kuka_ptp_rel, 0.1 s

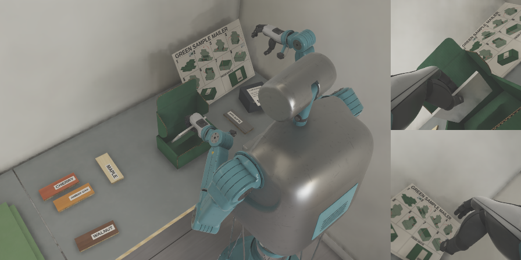R joints 38 22 12 128 25 -95 4, 523 -337 1180, 50 0 -87, 87 0 50, 72, tips 15 4 124, 21 90 125, 4 90 126. L joints 15 9 -45 119 -35 -71 47, 482 52 967, 53 0 -85, -85 0 -53, 2, tips 15 -39 124, 18 -56 125, 5 -56 123. Torso joints 360. Base. Camera -362 713 2181, 51 -41 -75, -62 -79 1

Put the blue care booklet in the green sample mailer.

L: GRIP(0.0)
